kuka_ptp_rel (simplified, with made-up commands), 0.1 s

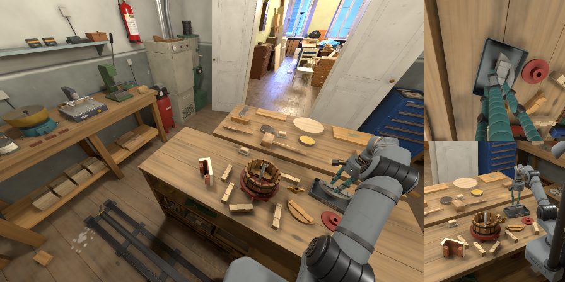R joints 12 6 57 51 -24 85 -1, 687 -178 87, 1 1 -100, -66 -75 -1, 38. Torso joints 768. Base. Camera 13 210 761, 66 36 -66, 48 -88 0

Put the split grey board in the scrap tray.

PTP_REL {A1 -0.38, A2 0.49, A3 0.55, A4 1.54, A5 0.97, A6 -2.65, A7 0.83}
GRIP(29.0)
